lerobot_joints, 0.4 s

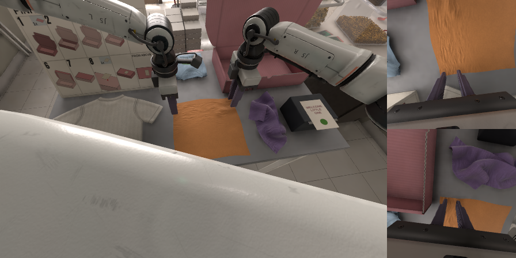R joints 80 13 -84 74 -100 91 -53, 517 -40 832, 0 0 -100, -92 -39 0, 28. L joints 110 37 -125 109 -81 64 -1, 427 174 833, 0 0 -100, -92 -39 0, 35. Torso joints 315. Base. Head 15 62. Camera 132 17 1265, 45 12 -88, 26 -97 0
{"right_j1.pos": 80.1, "right_j2.pos": 12.8, "right_j3.pos": -83.8, "right_j4.pos": 73.6, "right_j5.pos": -100.2, "right_j6.pos": 91.2, "right_j7.pos": -52.7, "right_grip.pos": 22, "left_j1.pos": 110.3, "left_j2.pos": 36.7, "left_j3.pos": -124.6, "left_j4.pos": 109.2, "left_j5.pos": -80.8, "left_j6.pos": 64.2, "left_j7.pos": -1.5, "left_grip.pos": 27, "t1.pos": 315.0, "forward.pos": 0.0, "left.pos": 0.0, "turn_left.pos": 0.0, "pan.pos": 15.0, "tilt.pos": 62.1}

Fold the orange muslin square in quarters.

{"right_j1.pos": 79.3, "right_j2.pos": 12.2, "right_j3.pos": -84.4, "right_j4.pos": 72.4, "right_j5.pos": -101.1, "right_j6.pos": 89.8, "right_j7.pos": -53.2, "right_grip.pos": 44, "left_j1.pos": 108.7, "left_j2.pos": 35.6, "left_j3.pos": -124.9, "left_j4.pos": 107.7, "left_j5.pos": -81.6, "left_j6.pos": 63.2, "left_j7.pos": -1.5, "left_grip.pos": 44, "t1.pos": 315.0, "forward.pos": -0.1, "left.pos": 0.0, "turn_left.pos": 0.0, "pan.pos": 15.0, "tilt.pos": 62.1}
